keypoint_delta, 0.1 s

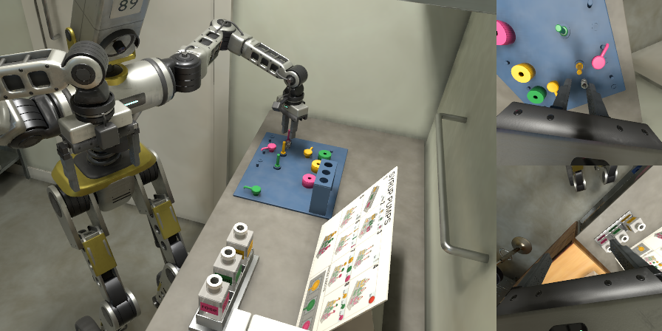R -237 515 650, 0 100 0, 75 0 67, 110. L 180 826 1293, 0 100 -1, -57 1 82, 30. Base. Camera 920, 3 60 80, 100 -5 0

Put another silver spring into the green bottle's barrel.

R500501500500499500500499500 L507522524501500502503500504
